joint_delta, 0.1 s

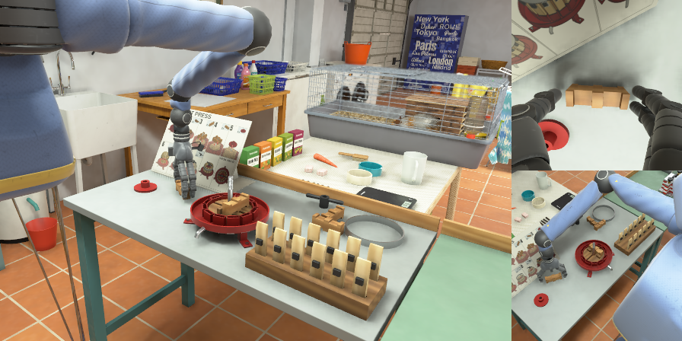R joints 89 -2 -119 87 -61 0 -71, 675 192 836, 0 0 -100, -33 -94 0, 122, tips 0 -73 176, 15 71 178, -15 72 178. Torso joints 821. Base. Camera -134 -973 1415, 67 65 -34, 71 -71 4

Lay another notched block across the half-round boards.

R500500500500500500500490t500510500i500492500m500491500 B500500500
